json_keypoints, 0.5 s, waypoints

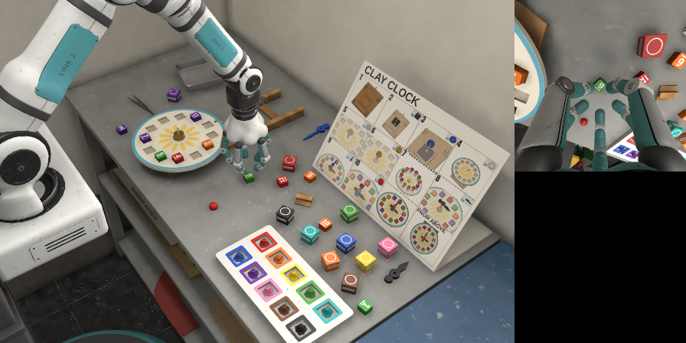R 570 49 846, 0 0 -100, -33 -94 0, 40, tips 0 -28 147, 27 -9 147, 17 23 146, -17 22 147, -26 -9 146. Base. Camera -1 -877 1838, 39 61 -69, 82 -57 -3
{"arm": {"points": [569.3, 49.1, 966.0, 579.7, 77.6, 846.1, 559.8, 21.1, 846.0], "thumb": [0.0, -27.9, 146.6], "index": [26.5, -8.6, 146.9], "middle": [16.5, 22.6, 146.4], "ring": [-16.7, 22.3, 147.0], "little": [-26.3, -8.8, 146.5]}, "base": [0.0, 0.0, 0.000]}

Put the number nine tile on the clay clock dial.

{"arm": {"points": [570.6, 49.2, 941.8, 578.2, 71.0, 821.7, 561.7, 27.3, 821.8], "thumb": [0.0, -21.5, 144.6], "index": [18.2, -5.5, 142.9], "middle": [11.4, 16.5, 143.4], "ring": [-10.4, 15.0, 143.0], "little": [-19.0, -5.7, 143.5]}, "base": [-0.1, -0.2, 0.000]}
